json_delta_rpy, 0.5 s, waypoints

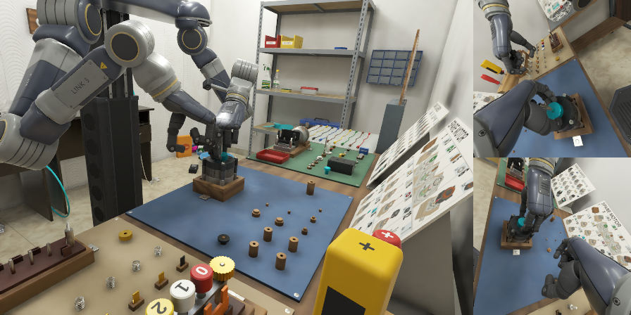R 407 -163 153, 0 0 -100, 58 81 0, 23, tips 16 21 106, 17 74 108, 6 44 74, -10 40 66, -21 39 60. L 369 -9 112, 0 0 -100, -20 98 0, 35, tips 15 -22 124, 24 -71 125, 7 -72 125, -10 -40 65, -22 -39 59. Base. Camera 764 -585 332, -49 82 -32, 85 53 6

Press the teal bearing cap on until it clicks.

{"right": {"position": {"x": -0.6, "y": 0.3, "z": 0.3}, "grip": 0.25, "thumb": {"thumb_x": 0.0, "thumb_y": -0.1, "thumb_z": 0.0}, "index": {"index_x": -0.3, "index_y": 0.6, "index_z": -0.7}, "middle": {"middle_x": 0.0, "middle_y": 0.0, "middle_z": 0.1}, "ring": {"ring_x": -0.1, "ring_y": 0.1, "ring_z": -0.5}, "little": {"little_x": 0.1, "little_y": -0.4, "little_z": -0.7}}, "left": {"position": {"x": 0.0, "y": -0.4, "z": 1.3}, "rotation": {"roll": 0.0, "pitch": 0.0, "yaw": 0.2}, "grip": 0.19, "thumb": {"thumb_x": -0.1, "thumb_y": -4.2, "thumb_z": -1.1}, "index": {"index_x": -1.0, "index_y": 3.4, "index_z": -0.7}, "middle": {"middle_x": 0.0, "middle_y": 1.8, "middle_z": -0.6}, "ring": {"ring_x": 0.0, "ring_y": -1.0, "ring_z": -4.4}, "little": {"little_x": 0.3, "little_y": -1.1, "little_z": -4.6}}, "base": {"forward": 0.1, "left": 0.1, "turn_left": 0.0}}
